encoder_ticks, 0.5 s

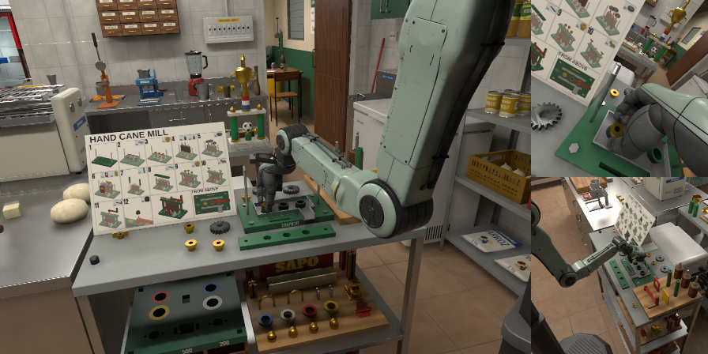R joints 15 5 96 -2 -64 17, 615 -120 29, 7 14 -99, 87 -49 -1, 38, tips 20 27 148, 31 84 150, 8 84 150, -13 49 75. Torso joints 834. Camera -122 492 515, 71 -59 -39, -66 -75 -5
2220,2108,3143,2030,1320,2244,38,20,27,148,31,84,150,8,84,150,-13,49,75,834

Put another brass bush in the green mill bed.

2211,2143,3143,2014,1279,2249,37,20,28,148,31,85,150,8,84,150,-13,48,80,834
